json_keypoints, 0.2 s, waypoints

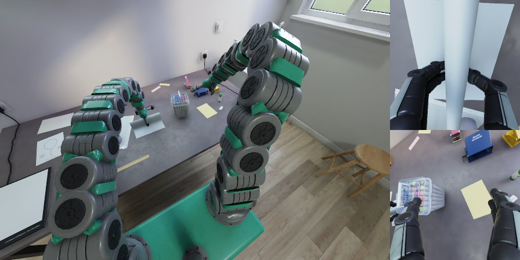R 665 -464 195, 56 9 -82, -25 -93 -27, 126, tips 0 -75 146, 12 74 147, -12 74 147. L 743 -43 23, 0 0 -100, -100 4 0, 19, tips 0 21 144, 12 -15 145, -12 -15 145. Camera 16 -37 735, 54 -31 -78, -49 -87 0
{"right": {"points": [597.3, -474.0, 293.8, 683.2, -395.7, 214.9, 646.5, -531.6, 175.5], "thumb": [0.0, -74.9, 145.6], "index": [11.5, 73.6, 146.7], "middle": [-11.5, 73.6, 146.7]}, "left": {"points": [743.4, -42.7, 142.7, 724.2, -42.0, 22.7, 762.7, -43.4, 22.7], "thumb": [0.0, 21.0, 143.7], "index": [11.5, -14.8, 144.9], "middle": [-11.5, -14.5, 145.0]}}

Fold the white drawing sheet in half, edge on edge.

{"right": {"points": [597.5, -474.3, 293.6, 683.4, -396.1, 214.6, 646.8, -532.0, 175.4]}, "left": {"points": [742.9, -43.6, 168.2, 728.7, -43.1, 48.2, 757.1, -44.1, 48.2], "thumb": [0.0, 15.4, 143.0], "index": [11.5, -9.2, 144.3], "middle": [-11.5, -9.1, 144.4]}}
